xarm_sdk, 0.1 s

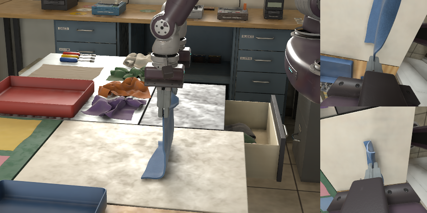R 463 -52 997, 0 0 -100, -100 -1 0, 4. L 466 134 998, 0 0 -100, -100 -1 0, 3. Base. Camera 329 1336 1456, 11 -93 -34, -99 -13 2
right.set_servo_cartesian([462.9, -52.0, 997.5, 179.8, -0.2, -89.4])
right.set_gripper_position(35)
left.set_servo_cartesian([466.1, 133.6, 998.2, -179.9, -0.1, -89.6])
left.set_gripper_position(30)
base.move(0.0, 0.0, 0.0)

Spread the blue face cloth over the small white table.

right.set_servo_cartesian([439.3, -52.7, 982.7, 179.7, -0.1, -89.5])
right.set_gripper_position(28)
left.set_servo_cartesian([443.0, 134.2, 983.3, -179.9, -0.1, -89.6])
left.set_gripper_position(54)
